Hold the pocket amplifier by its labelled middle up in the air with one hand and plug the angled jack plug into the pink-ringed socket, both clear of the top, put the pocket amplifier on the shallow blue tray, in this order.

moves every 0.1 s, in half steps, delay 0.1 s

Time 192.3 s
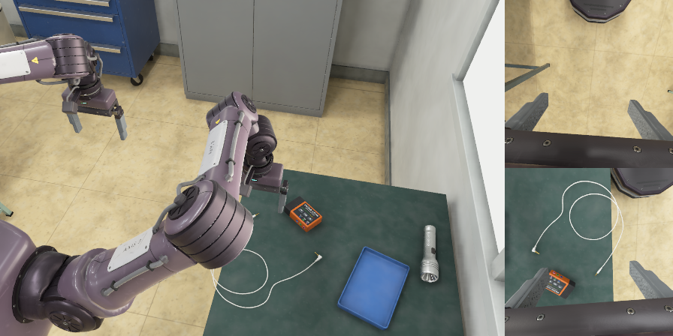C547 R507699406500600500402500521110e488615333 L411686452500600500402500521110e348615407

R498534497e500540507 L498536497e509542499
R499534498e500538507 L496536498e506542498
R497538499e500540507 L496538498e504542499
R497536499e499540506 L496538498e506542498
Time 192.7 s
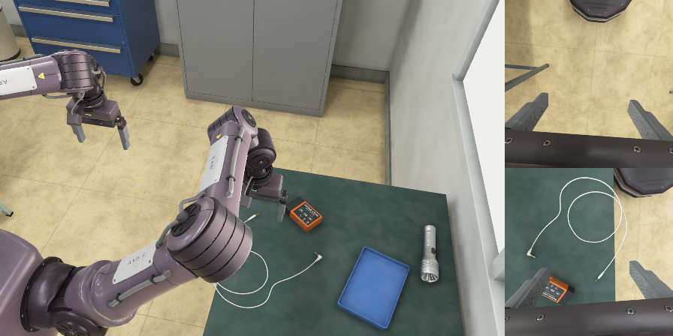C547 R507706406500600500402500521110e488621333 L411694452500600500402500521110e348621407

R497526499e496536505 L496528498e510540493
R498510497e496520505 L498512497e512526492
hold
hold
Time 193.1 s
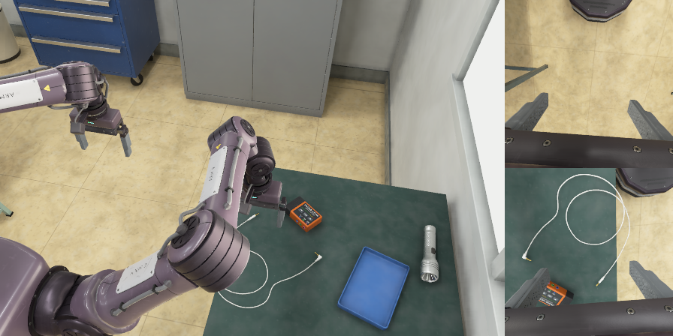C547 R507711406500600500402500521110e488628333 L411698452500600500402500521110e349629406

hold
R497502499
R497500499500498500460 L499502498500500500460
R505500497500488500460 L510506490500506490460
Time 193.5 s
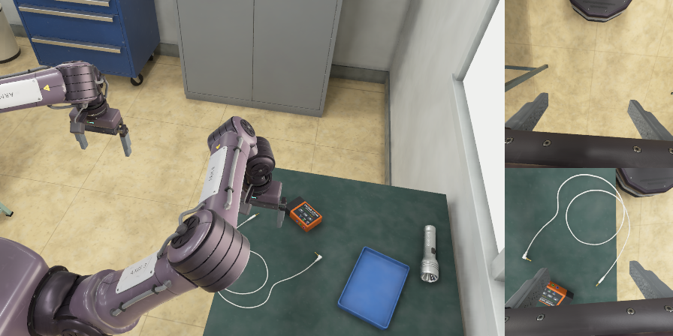C547 R507711406500600500402500520110e488628333 L411699452500600500402500521110e349629406

R514502495500472500460 L530514480500512476460
R523506494502454499500 L552524467497520461500
R533508492502438499460 L572530453494526448460
R540510492500430500472e502502513 L586530441491526441460e427586574
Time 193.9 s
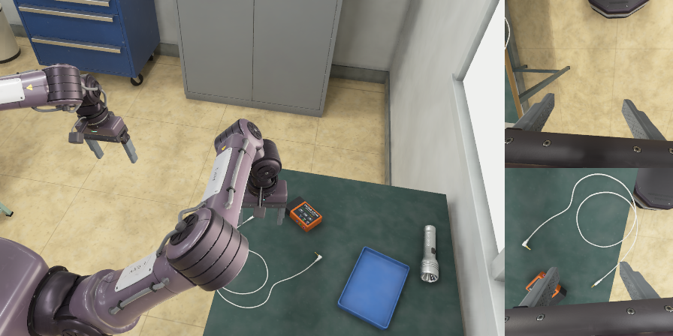C547 R512713405500600500401500487068e487627333 L423704445526596496410526534079e334635417

R540512492499428498500e506506515 L591528435484522438460e444616574
R539516493501428497500e507508514 L592526433480516439463e462626562
R538518491502428499500e512512514 L591524431477510441500e479636548
R539520490500428500500e508510516 L589522428473502446500e492640534
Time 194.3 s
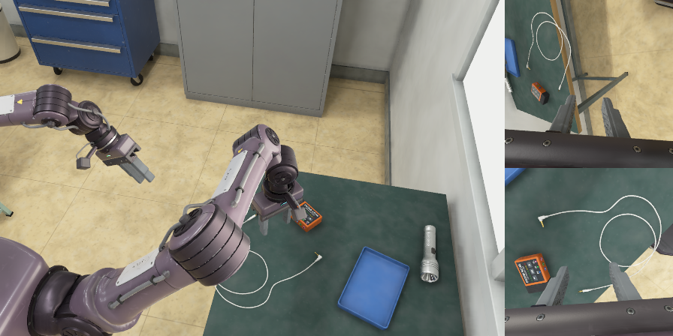C547 R521717404500600500423500437055e489629335 L443710431564574480435566538027e324661430

R539522490500428500500e506508520 L587522429471496447500e505650518
R538526491502428499500e512514518 L585518430471490450500e512650504
R538528491502428499500e511514519 L584518431469482451500e519640489
R539530490501428497500 L584516428472474451500e527642472
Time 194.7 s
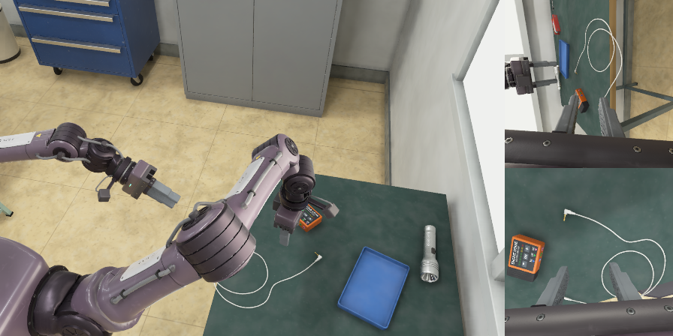C547 R531723402499600500468500405055e490631338 L463714417588540473464592517027e326692432

R539532490501428497500 L579514432473468453500e537652451
R538534491502428499500 L564510444476470461500
R538538491500428500500 L547506458483476471500
R539542493502428499500 L525504476492484484500
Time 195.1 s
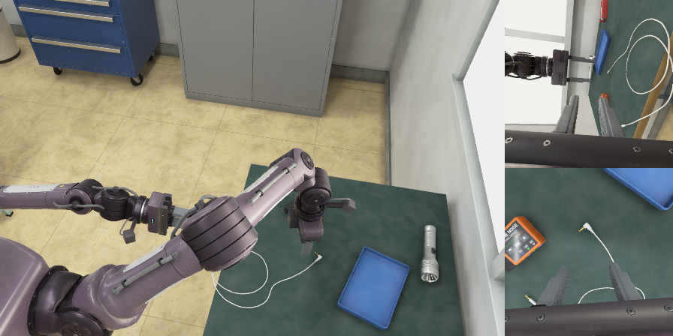C547 R540731400499600500522500403055e491632344 L478716405599509489490599495027e334718422

R539542493502430499500 L507502488
R532534493501442497500
R521524495501456497500 L498498497
R509514496502474499500
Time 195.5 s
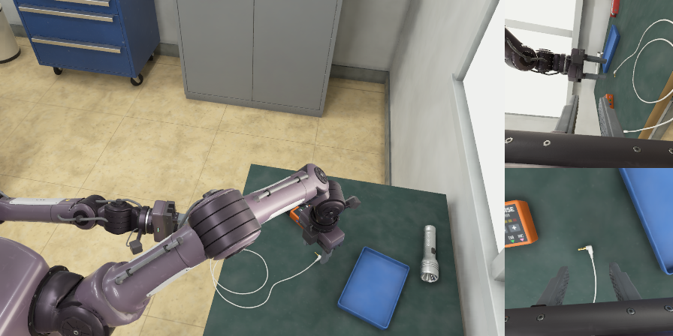C547 R547739400500600500563500422055e492636350 L479717404599507492492600494027e335720420

R502504496
hold
hold
hold
hold
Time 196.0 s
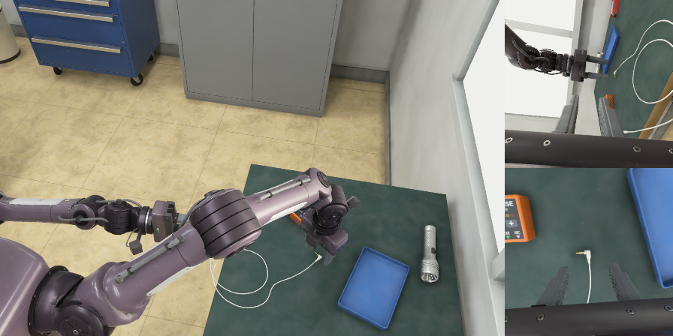C547 R548740399500600501565500424055e493636350 L479717404599507492492600494027e335720420

R496496498
L496496498
R496496498
R496496498 L496498498
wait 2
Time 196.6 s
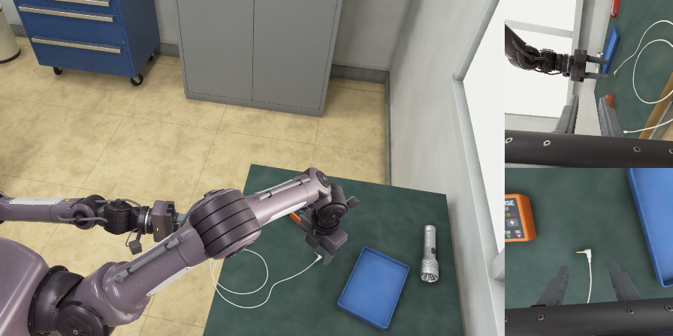C547 R548740399500600501565500424055e492636350 L479717404599507492492600494027e334720420

R496506498500500500465
R496516498
R499526498
R499528498
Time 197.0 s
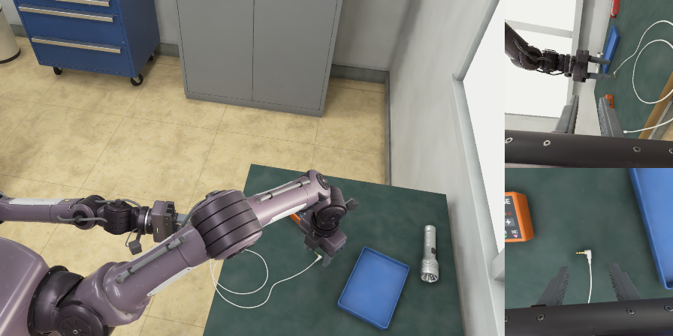C547 R547742399500600501565500424055e493637350 L479717404599507492492600494027e334720420

R499524498
R497518499
R499512498
R499508498
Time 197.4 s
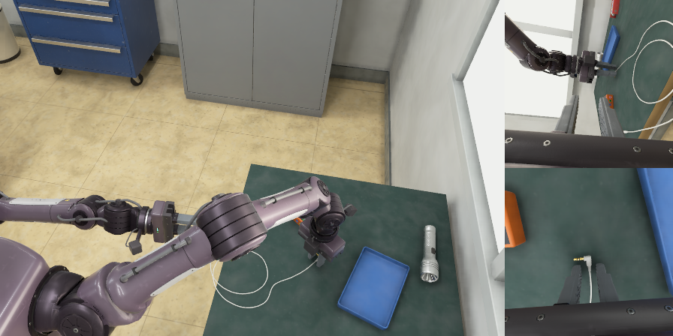C547 R548748399500600501565501424020e495640351 L479717404599507492492600494027e334720420

hold
hold
R496498498500500500480
hold
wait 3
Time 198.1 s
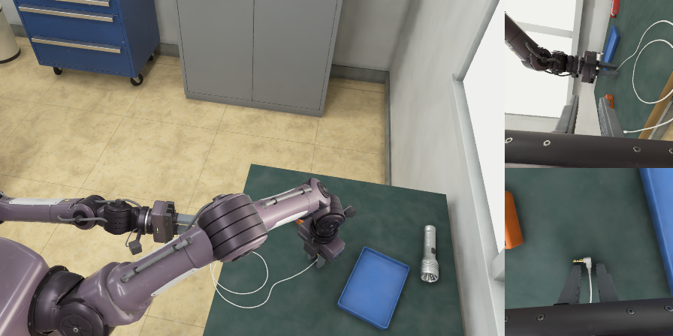C547 R548749399500600500565500424019e495640351 L479717404599507492492600494027e334720420

hold
hold
hold
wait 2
R497480499
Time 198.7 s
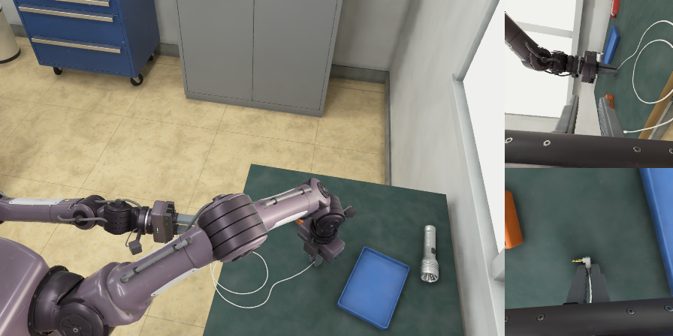C547 R548749399500600500565500424006e495640351 L479717404599507492492600494027e334720420

R493460500500502500500
R484438501500510500500
R478426503500522500500
R469432504498542501500
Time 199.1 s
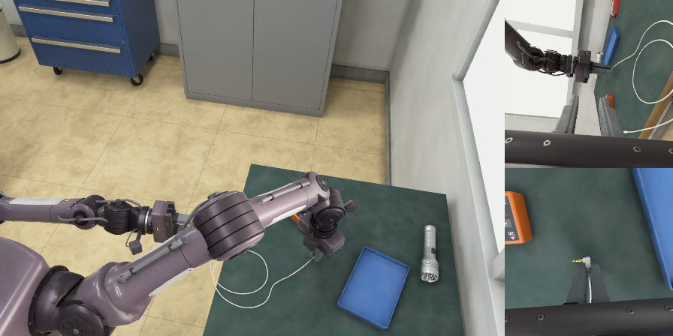C547 R546739400500600501561501421006e492634348 L479717404599507492492600494027e334720420

R461448507498560504500
R458460509498568504500
R460464508497570502500
R458466507497568502500
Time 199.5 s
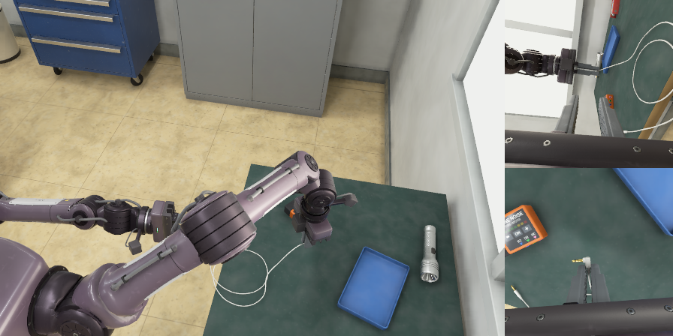C547 R538728402498600500519500402006e490632344 L479717404599507492492600494027e334720420

R458468507497568502500
R458472507497570502500
R460474508497570502500
R460476508497568502500
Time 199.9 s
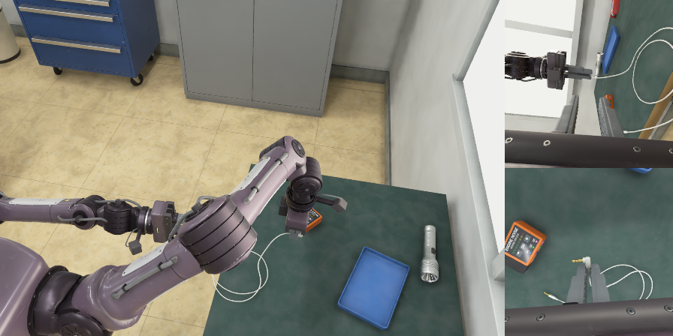C547 R529722403497600499467498406006e491632340 L479717404599507492492600494027e334720420

R457480508497568502500 L500498500499500498497
R457484508497570502500 L513496498502500499500
R460484508495570503500 L529496497
R460488508495568503500e496498508 L547494497503500501500
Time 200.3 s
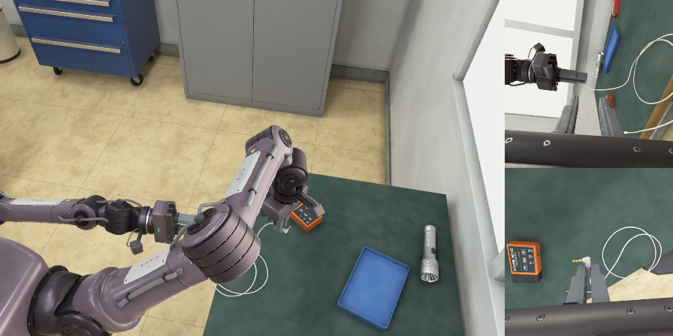C547 R521718405495600499428496431006e492633338 L480716404599507492493600494027e336720420

R460490508494568502500e492492506 L560492496504500502500e563482493
R458490507496568501500e498498504 L564492495504500502500e570476489
R460494508496566501500e496494505 L564492495504500502500e566478484
R466496504497556502500e497496507 L551494497e555482484
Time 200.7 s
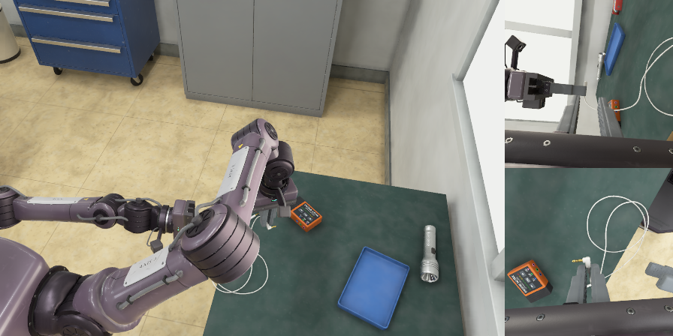C547 R512716408493600498402493483006e491632338 L495715404599508492492600497024e352716417

R475496502497540502500 L534494496503498501500
R487496502498520501500 L516496499
R494498499500506500500
hold
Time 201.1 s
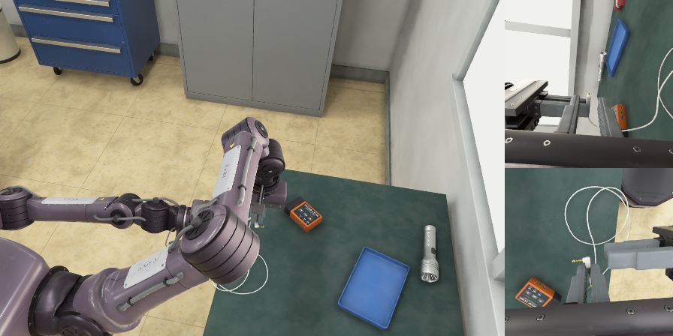C547 R508716408491600498401492507006e491632338 L502715403599509493491600498024e357714416

hold
L505500497500500500493
L512500497502498499500
L518500495
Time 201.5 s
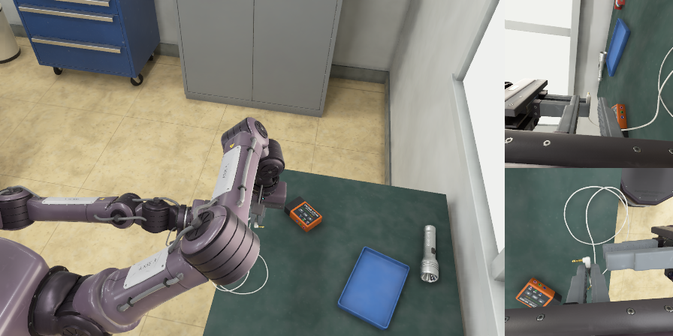C547 R508716408491600498401492508006e491632338 L503715403599509493491600498024e359714415

L524500496
L521500495
L512500497
L503498498
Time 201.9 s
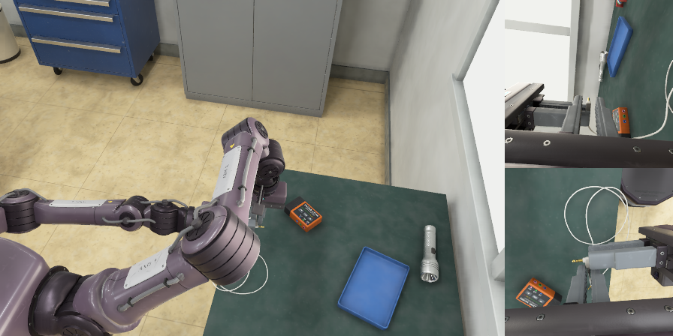C547 R508716408491600498401492508006e491632338 L508715403599509493491600499017e362713413

hold
hold
L499498498500500500483
hold
hold
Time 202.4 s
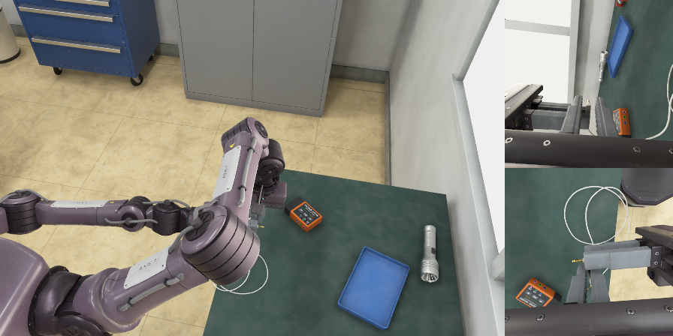C547 R508716408491600498401492508006e491632338 L509715403599509494491600499017e363713412

hold
hold
hold
hold
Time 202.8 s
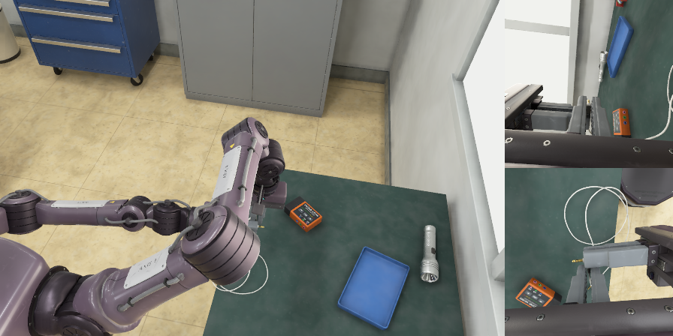C547 R508716408491600498401492508006e491632338 L509715403599509494491600499006e363713412

hold
hold
hold
R497498499500500500512
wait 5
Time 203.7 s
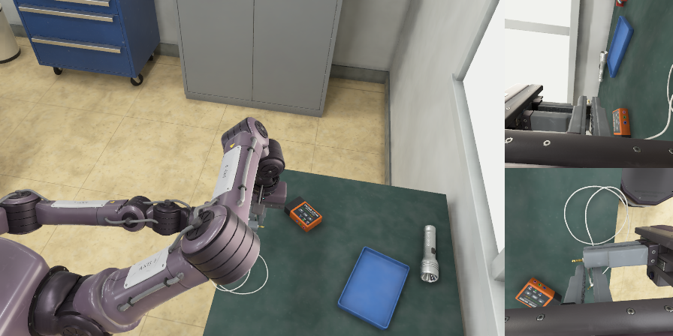C547 R508716408491600498401492507018e491632338 L509715403599509494491600499006e363713412

R499490498
R499476503
R510464515502494499540
R527460530506482501540
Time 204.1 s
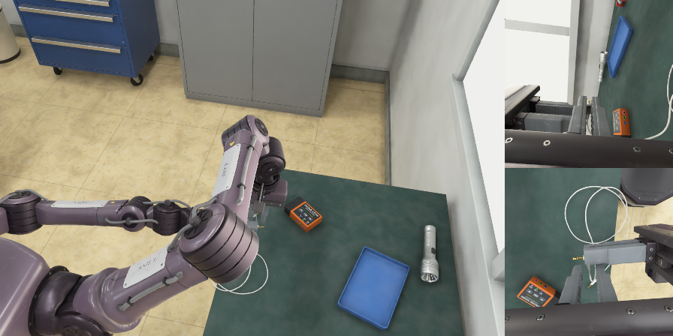C547 R509713409491600498401492507025e489630340 L509715403599509494491600499006e363713412

R548480545511468502540
R565516557518456502539 L497498499
R575548560520450501500 L489492495506502501500
R574564556519450499500 L476480490517506500500
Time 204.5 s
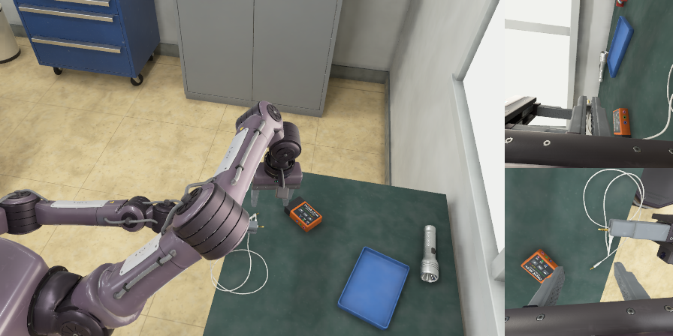C547 R520712421489599505403490479082e489632351 L508715403599509493491600499006e363713413

R568572553519452496500 L454464483529510500500e468468539
R561578550519456496500 L435448476542516498500e454452550
R551572540518464498500 L433446473544518497500e456450545
R539558529514474495500 L448458477535514498500
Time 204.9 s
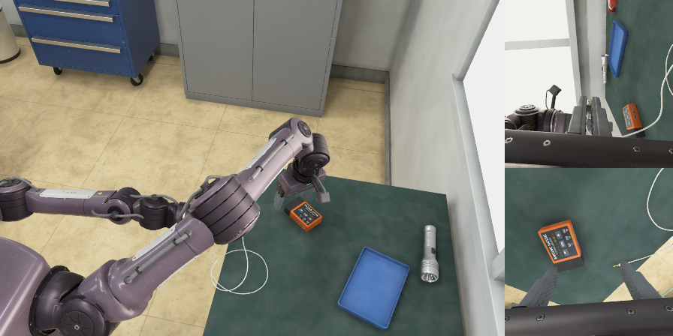C547 R535729433486598514416496446085e493644363 L498706399599511487493597525006e353704422

R523536516509484496500 L467474484522510500500
R508516504
hold
L497496499502500499500
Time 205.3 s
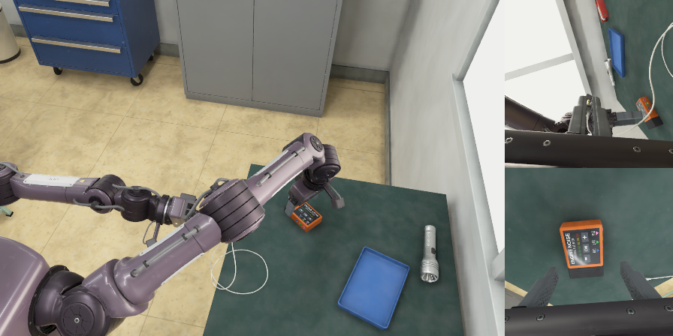C547 R540736436486598517422500437085e494648365 L492702396598513483494592538006e350701425

hold
hold
hold
hold
R499498498 L498498497
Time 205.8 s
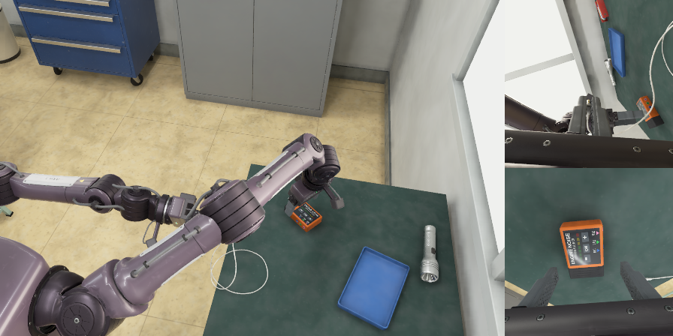C547 R540736436486597517422500438085e495648365 L492702396598513483495592538006e350701425

R498506501
R499516503
R499526503
R499532503
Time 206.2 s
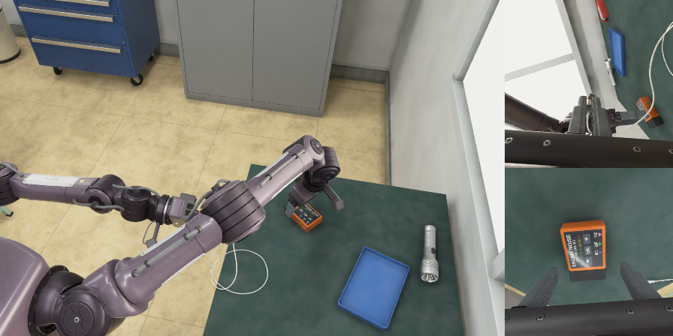C547 R540739437486597517422500437085e495650366 L492702396598513483495592538006e350701425

R498532501
R497528499
R496520498
R496514498
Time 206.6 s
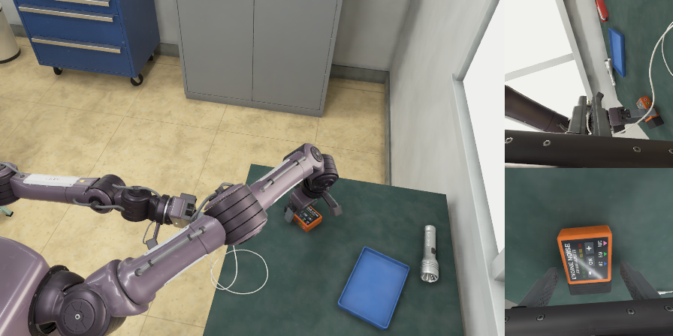C547 R540746438486598517422500438085e496653367 L492702396598513483495592538006e350701425

hold
hold
R498496497500500500460
R498498497500500500460
R496498498500500500460
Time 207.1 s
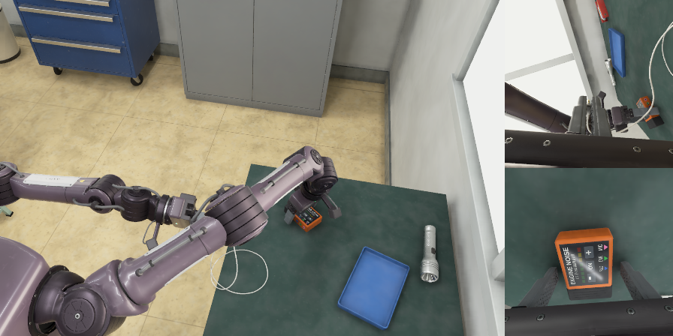C547 R540747438486598517422500438085e496655367 L492702396598513483495592538006e350701425

hold
hold
R499496498500500500471
hold
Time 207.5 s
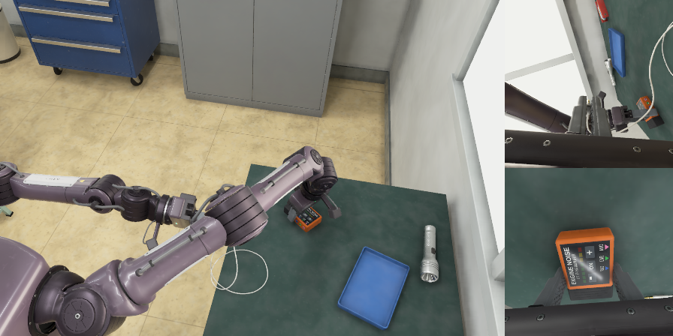C547 R540747438486597517422500438059e496655367 L492702396598513483495592538006e350701425

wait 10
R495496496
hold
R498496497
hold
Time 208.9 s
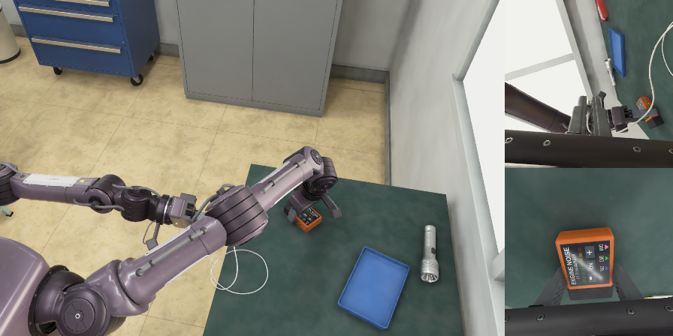C547 R540747437486597517422500438059e496655367 L492702396598513483495592538006e350701425

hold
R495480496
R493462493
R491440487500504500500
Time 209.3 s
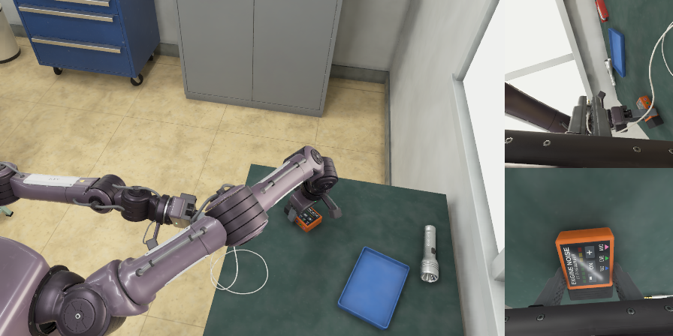C547 R540745437486597517422500438059e496652366 L492702396598513483495592538006e350701425

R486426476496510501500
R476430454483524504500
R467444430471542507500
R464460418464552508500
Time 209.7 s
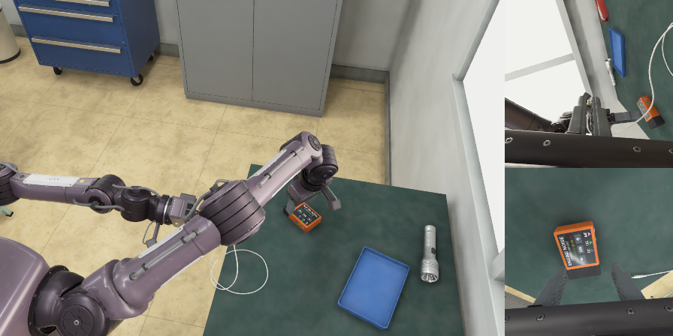C547 R537731430486598512414494449049e493642361 L492702396598513483495592538006e350701425

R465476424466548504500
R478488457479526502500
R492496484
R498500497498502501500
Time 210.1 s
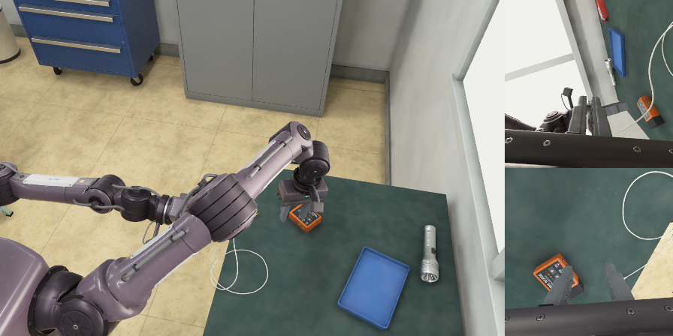C547 R531726418485599498404485476044e491638360 L492702396598513483495592538006e350701425

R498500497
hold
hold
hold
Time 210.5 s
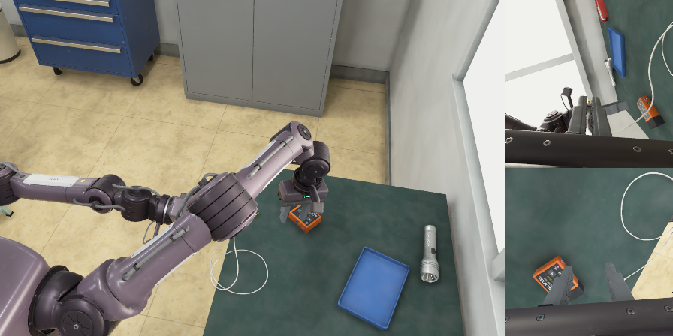C547 R532727418485599497404485476044e491639360 L492702396598513483495592538006e350701425

R502502506504494499540
R507508517508488497540
R511514527511480498540
R514518534515476497540
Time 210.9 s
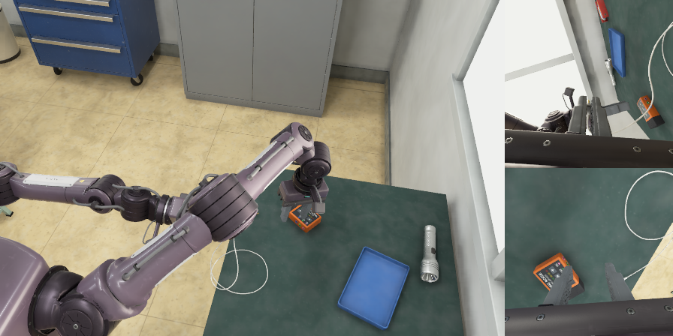C547 R533728420486599500406487470044e491640361 L492702396598513483495592538006e350701425

R516520538518474498540
R516520538518472498500
R516518538517472496500
R515520536517474496500
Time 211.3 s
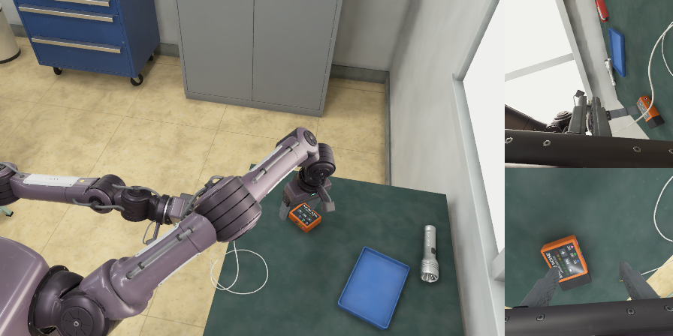C547 R537733429486599509414493449086e493645364 L492702396598513483495592538006e350701425

R511528534515476497500
R507536529513480498500
R504540517
R498540504503498498497
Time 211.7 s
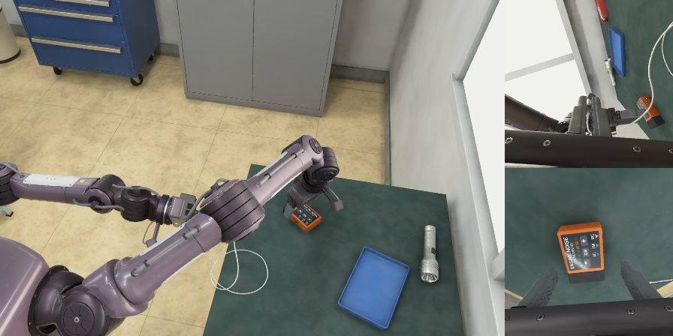C547 R540740436485598516424499435086e495651366 L492702396598513483495592538006e350701425

R496532498
R496520498
R497508499
R496502498500500500500
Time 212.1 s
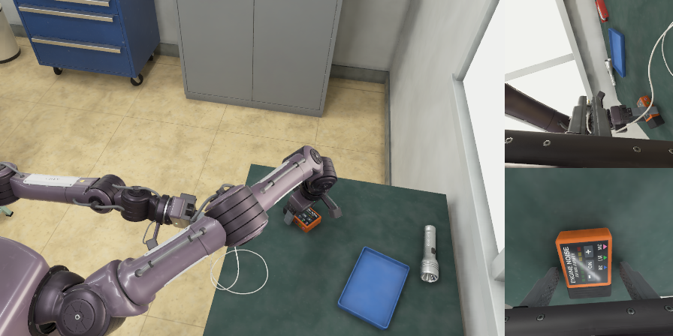C547 R539747437486598517424500435083e496654366 L492702396598513483495592538006e350701425

R498498497
R498496497500500500461
hold
hold
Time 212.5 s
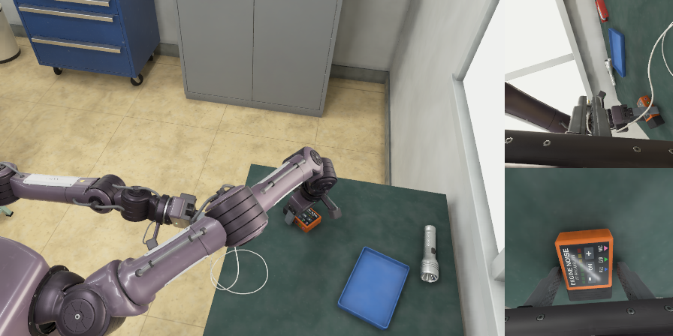C547 R540747437486598517424500435062e496654366 L492702396598513483495592538006e350701425

hold
hold
hold
R495482496
R494462495
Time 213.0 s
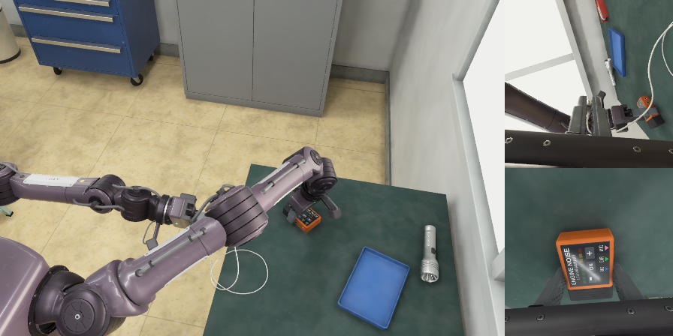C547 R539747437486598517424500435059e496654366 L492702396598513483495592538006e350701425

R491440487498504501500
R486426476494510502500
R477428453483526504500
R468442432472544505500
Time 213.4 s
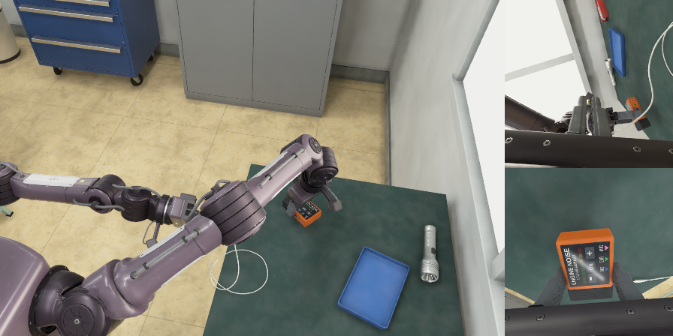C547 R537733431486598513418495444059e494644362 L492702396598513483495592538006e350701425

R466460422465552505500
R463472417463556503500 L499502498
R463486417462558501500 L505514497
R463496417463556499500 L511530495
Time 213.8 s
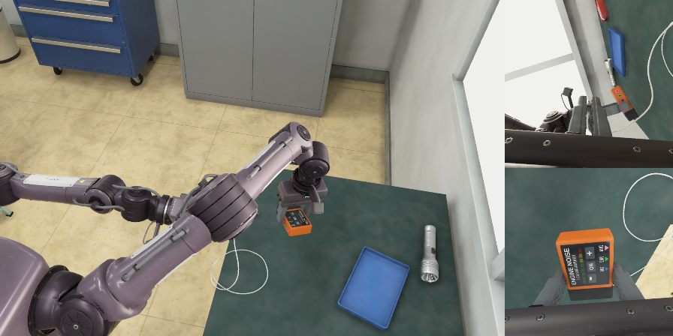C547 R530726414485599493402484485059e491638359 L493703396598513483495592538006e351702424

R452502429468550495500 L518550495502498499500
R442502447475540495500 L523562494e523524480
R445498472484522498500 L519552492
R457496493 L512538497
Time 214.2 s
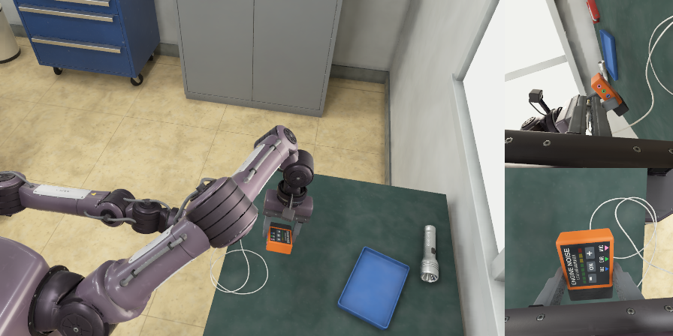C547 R520727402484597480402487516059e491635354 L498715395598512484495592539006e355707420

R474496501 L505520497
L499504498
hold
hold
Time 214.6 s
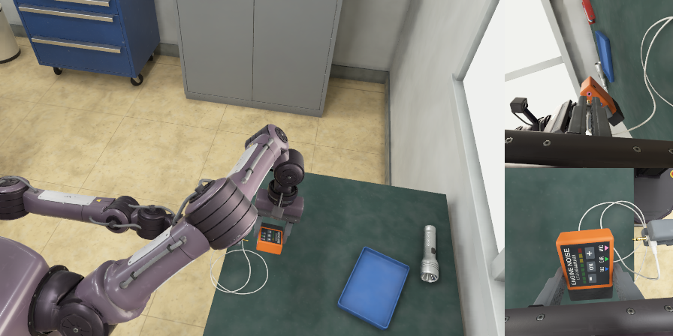C547 R517727403484596479402487516059e491635354 L499718395598512484495592539006e356708419

hold
hold
hold
R497498499
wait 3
L503500498
L508500497502498499500
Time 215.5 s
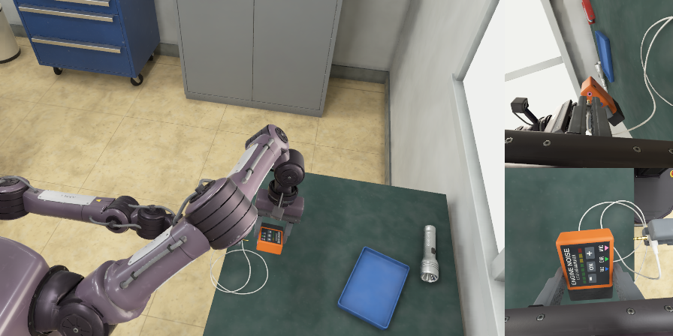C547 R517727403484596479402487516059e491635354 L499718395598512484495592539006e356708419

L511502495
L514502495500498500500
L514500495500498500500
L509498496
